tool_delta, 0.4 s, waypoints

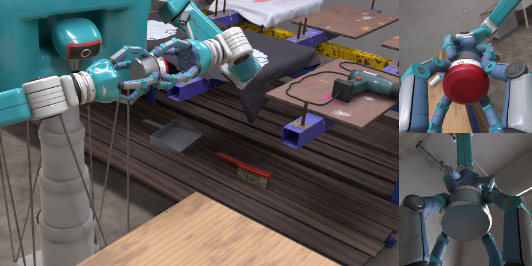R -85 393 1039, 79 -7 61, -6 -100 -4, 55, tips 0 -36 122, 36 0 123, 0 33 123, -32 0 123. L -60 394 1060, -78 7 -62, -62 -23 75, 54, tips 0 35 122, 34 0 123, 0 -33 123, -33 0 123. Camera 654, 3 45 89, 100 -7 0

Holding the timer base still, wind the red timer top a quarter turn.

R499500495500500500509t500495500i506500500m500505500r494500500 L499499490500500500485t500474490i457500475m500542475r542500475
